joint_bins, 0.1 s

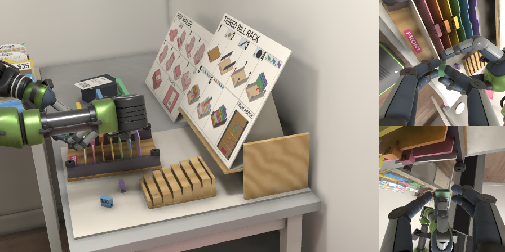R joints -1 11 78 75 -103 140, 412 -41 126, -66 49 -56, -42 -87 -27, 37, tips 0 -27 145, 12 27 146, -12 27 146. L joints -52 -21 120 -42 -38 -148, 395 -34 133, 52 -10 -85, 69 -53 49, 5, tips 0 12 144, 12 -11 146, -12 -11 146. Torso joints 694. Base. Camera 352 -1324 691, 25 88 -41, 95 -29 -5

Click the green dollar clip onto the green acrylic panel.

130 130 127 128 125 129 77 128 128 128 128 128 128 128 128 128 128 128 128 128 128 128 0 128 128 128 128 128 128 128 128 128 128 128 128 128
